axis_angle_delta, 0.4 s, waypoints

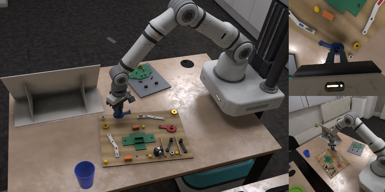R 651 36 62, 1 0 -100, 86 51 1, 16. Base. Camera 895 994 1076, -27 -69 -67, -95 30 6

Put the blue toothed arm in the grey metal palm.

position: -9.3 -13.2 1.9; rotation: 0.00 0.02 -1.00 16.1; gripper: 0.0
base: 0.0 0.0 0.0
